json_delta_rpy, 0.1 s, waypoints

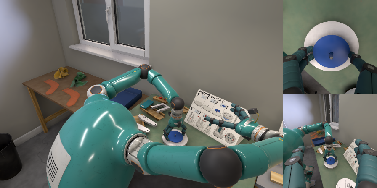R 423 -304 370, 9 99 -9, 100 -9 0, 126, tips 0 -75 146, 12 74 147, -12 74 147. L 434 -44 35, 0 0 -100, 96 -29 0, 88, tips 0 57 146, 12 -49 146, -12 -48 146. Base. Camera -197 -643 855, 47 71 -52, 83 -56 -2

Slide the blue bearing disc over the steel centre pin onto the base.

{"right": {"position": {"x": 0.5, "y": 0.1, "z": 0.4}, "rotation": {"roll": 0.2, "pitch": -0.2, "yaw": -0.5}, "thumb": {"thumb_x": 0.0, "thumb_y": 0.1, "thumb_z": 0.0}, "index": {"index_x": 0.0, "index_y": -0.1, "index_z": 0.0}, "middle": {"middle_x": 0.0, "middle_y": -0.1, "middle_z": 0.0}}, "left": {"position": {"x": -0.1, "y": 0.0, "z": -1.9}, "rotation": {"roll": 0.2, "pitch": 0.1, "yaw": 0.0}, "grip": 0.73, "thumb": {"thumb_x": 0.0, "thumb_y": 2.5, "thumb_z": -0.2}, "index": {"index_x": 0.0, "index_y": -2.6, "index_z": 0.0}, "middle": {"middle_x": 0.0, "middle_y": -2.6, "middle_z": 0.0}}, "base": {"forward": -0.3, "left": -0.1, "turn_left": 0.0}}
